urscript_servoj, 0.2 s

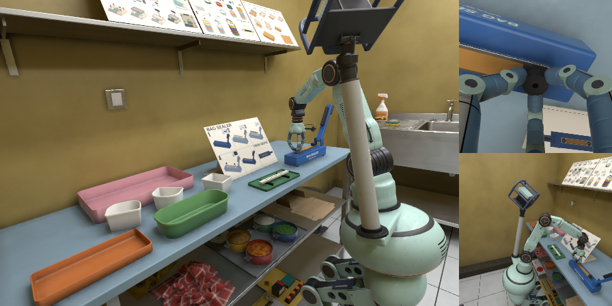R joints 28 7 102 7 61 -104, 387 -195 92, 1 1 -100, 29 96 1, 22, tips 0 -19 146, 16 10 146, -16 9 146. Torso joints 146. Base. Camera -305 971 435, 71 -66 -25, -69 -72 -7
servoj([0.4866, 0.1159, 1.7858, 0.1176, 1.0612, -1.8080])
rq_move(216)
set_thumb([0.000, -0.019, 0.146])
set_index([0.016, 0.010, 0.146])
set_middle([-0.016, 0.009, 0.146])
set_torso([0.146])
set_base([0.000, 0.000, 0.0000])

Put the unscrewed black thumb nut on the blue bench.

servoj([0.4886, 0.1153, 1.7841, 0.1174, 1.0690, -2.2930])
rq_move(243)
set_thumb([0.000, -0.011, 0.142])
set_index([0.006, 0.002, 0.140])
set_middle([-0.005, 0.003, 0.141])
set_base([0.000, 0.000, -0.0001])
